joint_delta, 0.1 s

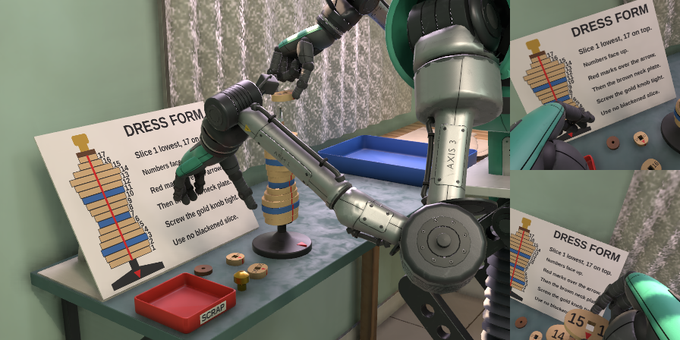R joints 76 25 -65 123 46 -91 92, 413 77 311, -2 39 -92, 100 2 -1, 19, tips 15 22 124, 15 69 125, 7 45 62, -11 42 56, -22 42 51. L joints -15 28 32 132 59 -82 11, 372 313 173, 1 -38 -92, -100 -1 0, 96, tips 15 12 123, 21 -106 124, 4 -106 125, -13 -107 122, -28 -104 102. Torso joints 280. Camera -295 1054 496, 60 -75 -27, -78 -62 -2

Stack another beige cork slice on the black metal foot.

R511474481482489503516485t501505499i500495499m500500502r500500501l501499501 L500500500501500500501500
